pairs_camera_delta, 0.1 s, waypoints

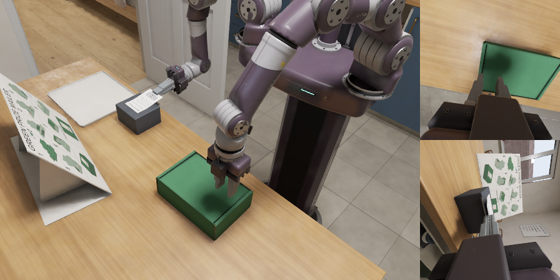R -194 -175 1222, -70 57 -43, -7 -66 -75, 0. L 41 118 841, -2 73 68, -74 -47 48, 30. Base. Camera 1617, 3 -73 -68

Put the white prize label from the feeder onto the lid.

R: position x=+1 y=-26 z=-29 rotation rx=-0.1 ry=+0.1 rz=+0.0 grip=-1 | L: position x=+1 y=+0 z=+0 rotation rx=+0.0 ry=+0.0 rz=+0.0 | base forward=+0 left=+0 turn_left=+0.0
